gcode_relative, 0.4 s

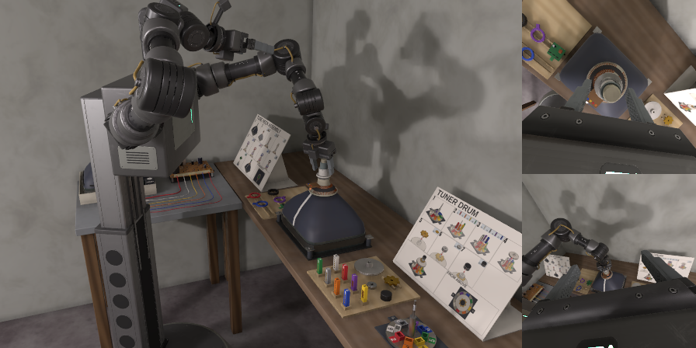R 385 -124 1496, 61 74 -29, 78 -61 8, 110. L 574 232 1025, 17 29 -94, 85 -53 -1, 62. Base. Camera 599 -1378 1650, -15 92 -37, 99 15 -1

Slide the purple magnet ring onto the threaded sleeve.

T2 G91 G1 X0.0 Y0.0 Z11.4
